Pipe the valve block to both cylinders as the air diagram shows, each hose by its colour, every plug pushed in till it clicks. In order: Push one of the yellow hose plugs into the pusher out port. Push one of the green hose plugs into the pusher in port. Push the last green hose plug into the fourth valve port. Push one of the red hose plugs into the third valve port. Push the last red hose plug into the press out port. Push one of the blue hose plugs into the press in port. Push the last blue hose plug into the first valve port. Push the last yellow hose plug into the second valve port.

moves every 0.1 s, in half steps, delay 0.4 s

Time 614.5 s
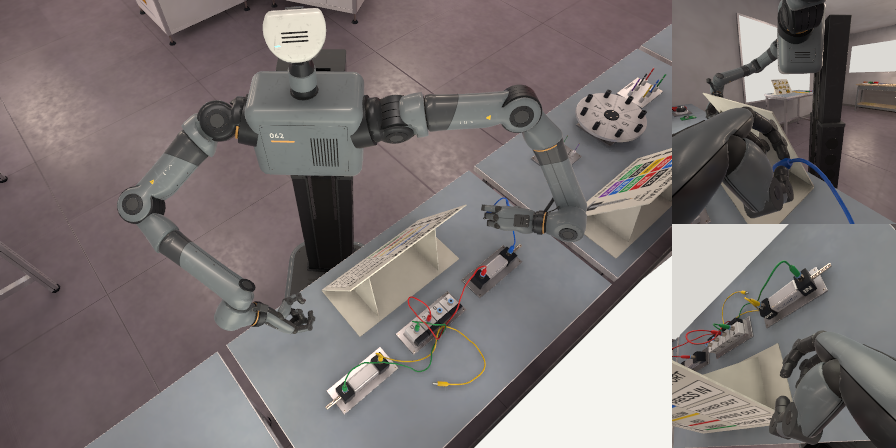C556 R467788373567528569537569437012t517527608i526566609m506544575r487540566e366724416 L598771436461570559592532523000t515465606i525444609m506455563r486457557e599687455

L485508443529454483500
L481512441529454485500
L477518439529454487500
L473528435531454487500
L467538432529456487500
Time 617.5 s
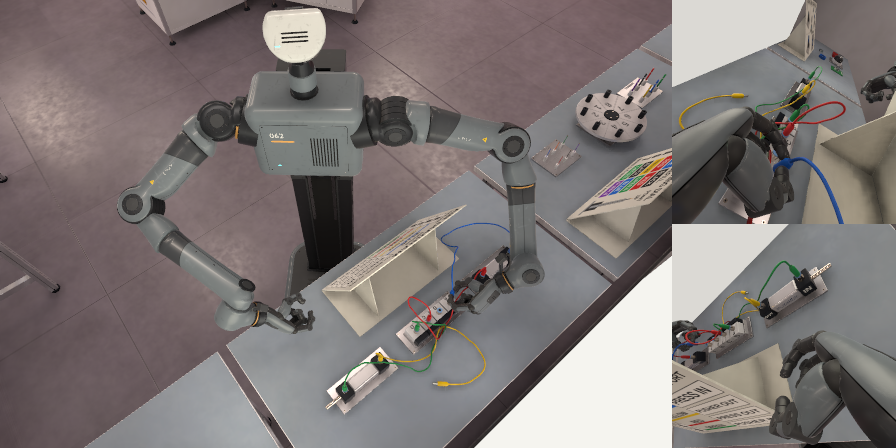C556 R467788373567528569537569437012t517527608i526566609m506544575r487540566e366724416 L568799384424552540533477592000t516465607i525444609m506455563r486457557e598713450

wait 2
L502502500504500498500
L502504502508500496500
L502506500510500496500
L502508500508500498500
L502510500506500498500
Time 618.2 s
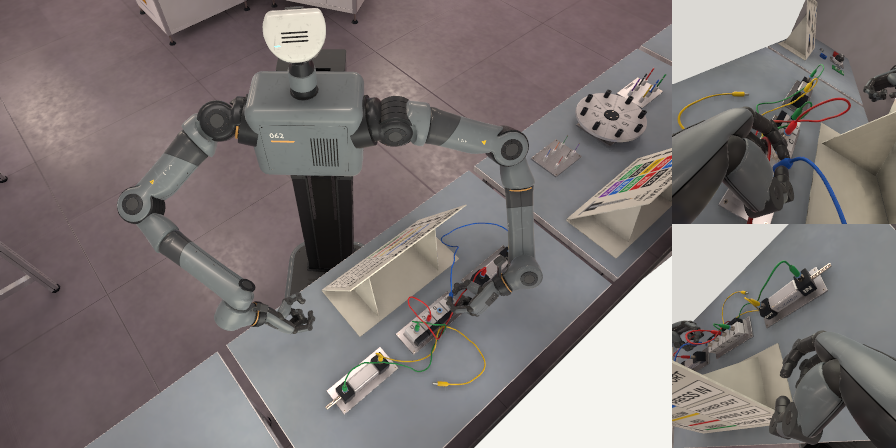C556 R467788373567528569537569437012t517527608i526566609m506544575r487540566e366724416 L568801384424552540532477592000t516465607i525444609m506455563r486457557e598714450

L502512500
L502510498
L506506496t503491496i499510494
L510506495t503489495i499512493
L512508495t503487494i499514491
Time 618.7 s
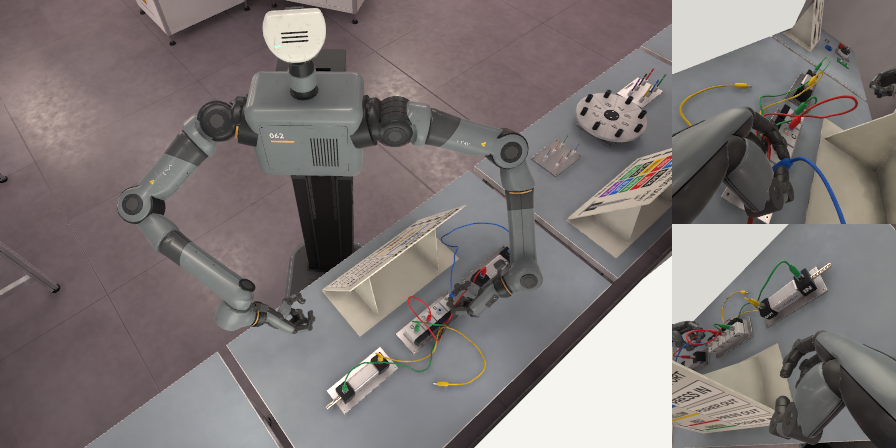C556 R467788373567528569537569437012t517527608i526566609m506544575r487540566e366724416 L569802384425550544532469590000t516465607i525444609m506455563r486457557e597715448

Lt503485493i499516490
Lt504483491i499517488
L502502498t505481490i499519486
L498502500
Lt505481490
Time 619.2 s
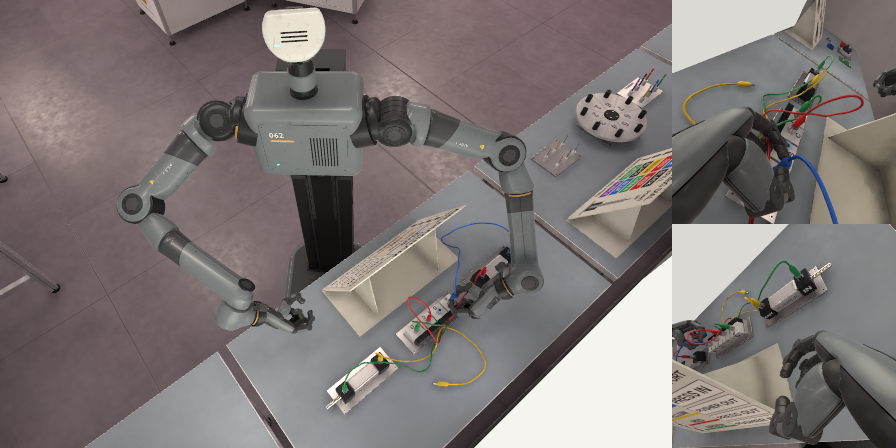C556 R467788373567528569537568437012t517527608i526566609m506544575r487540566e366724416 L570804384425550544532469590000t516465607i525444610m506455563r486457557e596717447

hold
hold
hold
L502500498495500490500
L502498498489500481500
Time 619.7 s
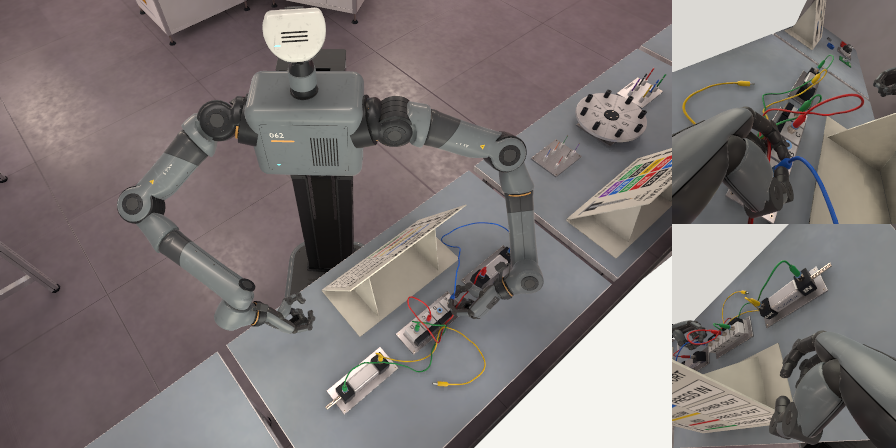C556 R467788373567528569537569437012t517527608i526566609m506544575r487540566e366724416 L570804384426550544532469590000t515465607i525444610m506455563r486457557e597717447

L502498498487500477500
L502498498487500477500
L504498496491500486500
L506500494498500496500
L506500494504500508500
